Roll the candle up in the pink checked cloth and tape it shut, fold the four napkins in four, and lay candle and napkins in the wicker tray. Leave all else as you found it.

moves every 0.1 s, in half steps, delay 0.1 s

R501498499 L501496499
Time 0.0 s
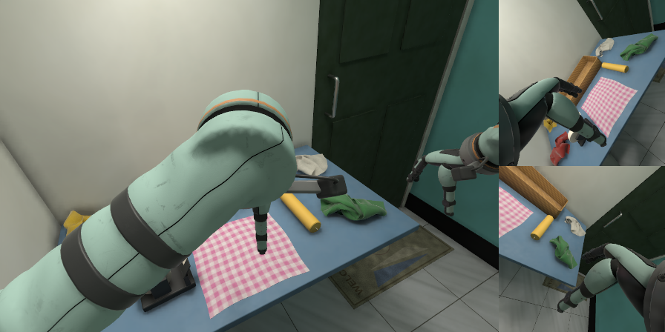C534 R579587348500600500487500599080t513490603i518589604m503590605e657542316 L496569319500600500514500401081t513510603i518411604m503410605e444560259

B504500504
B513500515
B525500528
L498502507 B536500540
R498502507 B545501550
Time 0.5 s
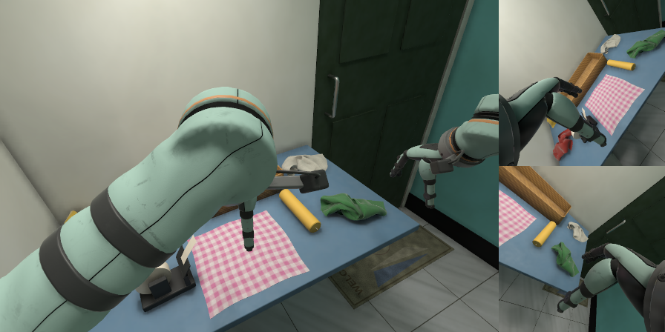C534 R570587355500600500480500598080t513490603i518589604m503590605e652542326 L489569321500600500520500402081t513510603i518411604m503410605e442560259

B552502557
B555502561
B553502560
B549502555
B543501548
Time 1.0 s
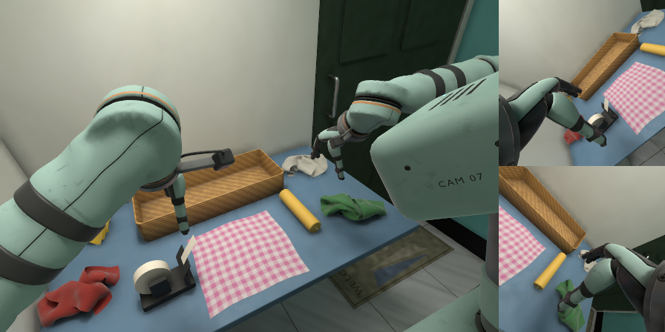C534 R534588379500600499459501591080t513490603i518589604m503590605e621542367 L462569329500600500541499409081t513510603i518411604m503410605e430560256

B534501537
B522501525
B509500511
hold
hold
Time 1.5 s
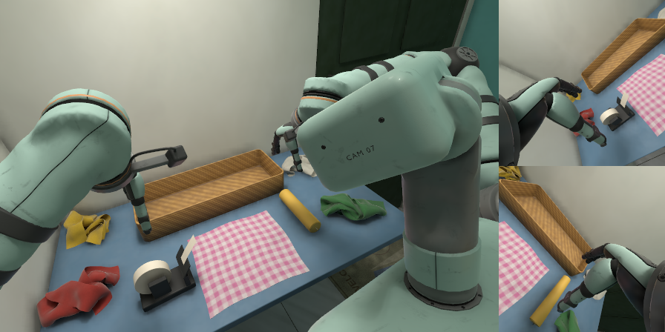C534 R515588387501600500450501587080t513490603i518589604m503590605e600541386 L449569329501600500550500413081t513510603i518411604m503410605e424560253

hold
hold
hold
hold
hold
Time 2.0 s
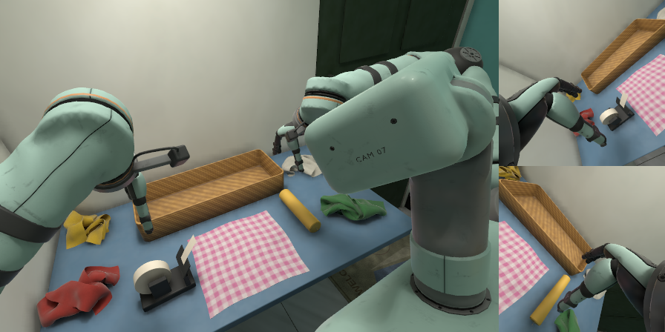C534 R516588387500600500450501587080t513490603i518589604m503590605e600542386 L450569329501600500550500413081t513510603i518411604m503410605e424560254

hold
R503486497e499492499 L504486496e501488499
R503468497501500501500e503474492 L504468496501500501500e507466490
R504452496e504456485 L506452494e512448486
R506444494e503452483 L506444494e509446492
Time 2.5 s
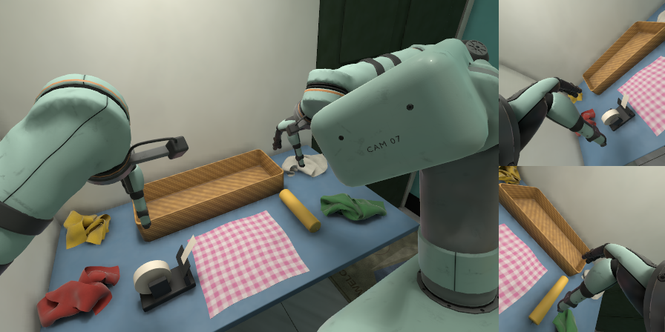C534 R516583386500600500450500587080t513490603i518589604m503590605e601538385 L450565328500600501550501413081t513510603i518411604m503410605e425556252

R504448496e502454484 L503446497e507448496
R503460500e500460489 L501458501e507454496
R500464503e499462490 L501464504e506458494
R500466503e499462490 L500466503e506458494
R500470503500500500500e499462490 L501468501500500500500e506458494
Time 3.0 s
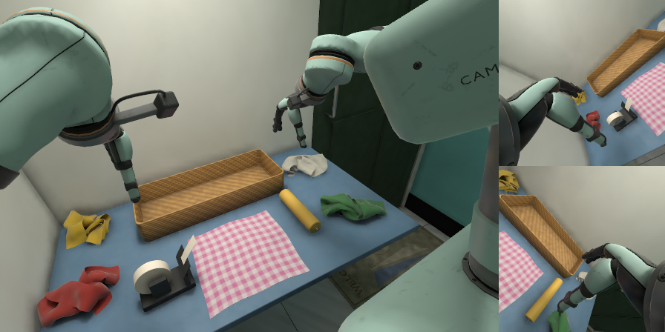C534 R516570386500600500450500587080t513490603i518589604m503590605e602525381 L450552328500600500550500413081t513510603i518411604m503410605e428542249

R501482501e497470494 L501480501e504464493
R501496501499500499500 L501494501500500500500
L501500501
hold
hold
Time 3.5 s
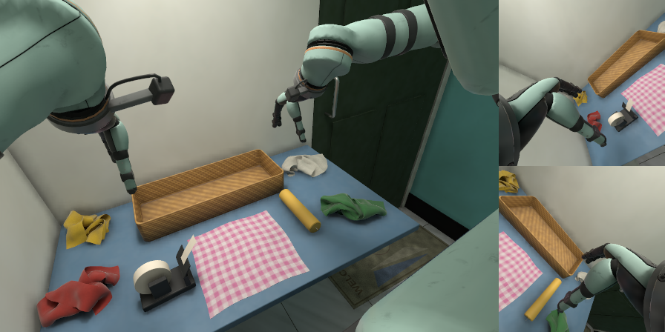C534 R516568386501600499450501587080t513490603i518589604m503590605e601519379 L450550328500600500550500413081t513510603i518411604m503410605e429535248

hold
R506494494
R503498492497500503500
R499504487490500504500
R493510479482502507500e499508504
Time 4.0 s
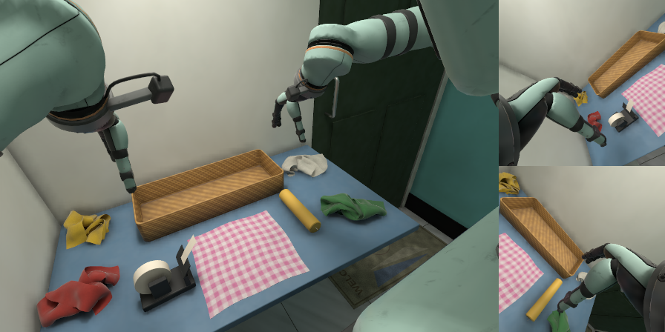C534 R516568385500600498450502587080t513490603i518589604m503590605e602519379 L450549328500600500550500413081t513510603i518411604m503410605e429535248

R489514469473502509500e497510506
R487516457466502511500e497514508
R484514446456504515500e498518510
R481512437446508516500e498524513
R476506432439512517500e497528514
